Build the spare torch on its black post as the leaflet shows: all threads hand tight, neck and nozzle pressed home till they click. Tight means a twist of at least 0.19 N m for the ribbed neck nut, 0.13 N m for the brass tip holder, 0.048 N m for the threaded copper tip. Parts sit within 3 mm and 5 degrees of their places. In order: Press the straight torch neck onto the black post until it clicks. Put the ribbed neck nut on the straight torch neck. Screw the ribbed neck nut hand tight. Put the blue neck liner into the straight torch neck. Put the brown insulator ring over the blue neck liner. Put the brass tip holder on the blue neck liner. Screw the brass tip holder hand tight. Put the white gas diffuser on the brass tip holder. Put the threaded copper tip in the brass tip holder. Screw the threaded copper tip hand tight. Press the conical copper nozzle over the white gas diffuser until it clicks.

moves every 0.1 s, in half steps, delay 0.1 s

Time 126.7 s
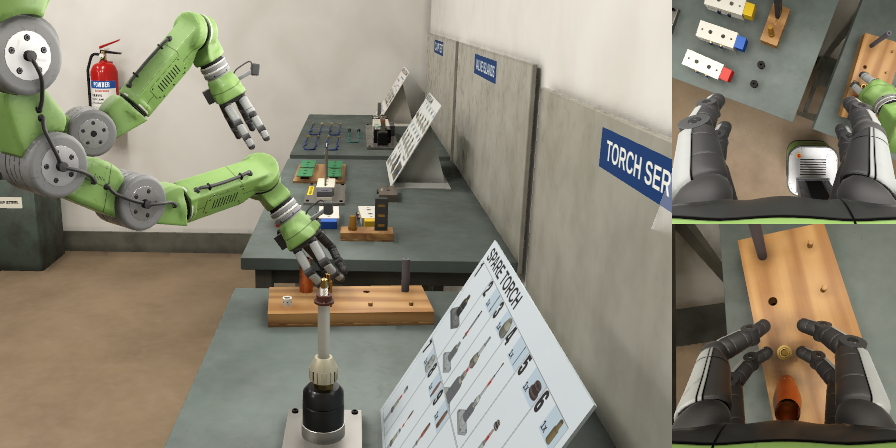C515 R500624629559580491486500401029t518478647i518522646m482522646r482478647e412572577 L453561689544589514531500405126t518574647i518426647m482426647r482574647e374553649

R499500498
hold
hold
Rm500488498r500513498
hold
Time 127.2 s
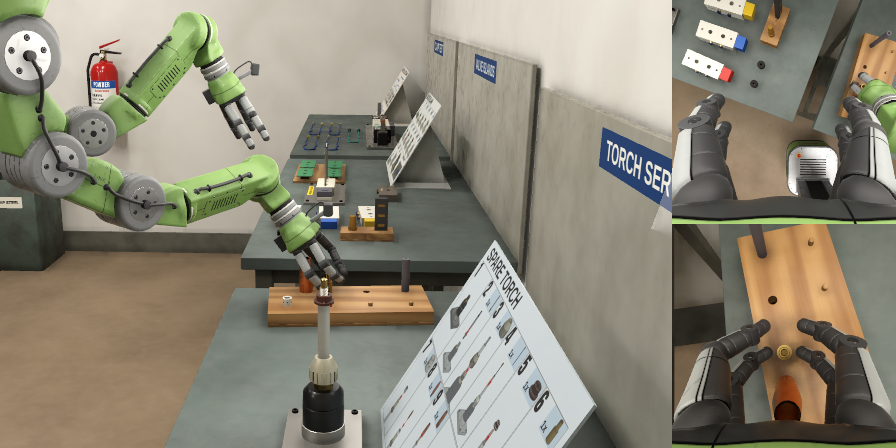C515 R500625629559580491486500401029t518478647i518522646m482522646r482478647e412572577 L453561689544589514531500405126t518574647i518426647m482426647r482574647e374553649

Rm500488498r500513498
Rm500488498r500512497
Rm500488497r500513496
Rm500487497r500513496
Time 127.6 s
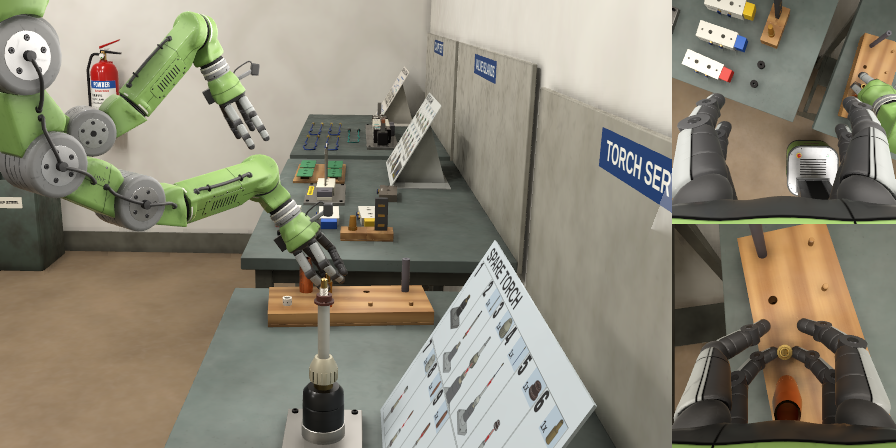C515 R500625629559580491486500401029t518478647i518522646m482515647r482486646e412572577 L453561689544589514531500405126t518574647i518426647m482426647r482574647e374553649

Rm500487496
hold
hold
R499488498
R500470496
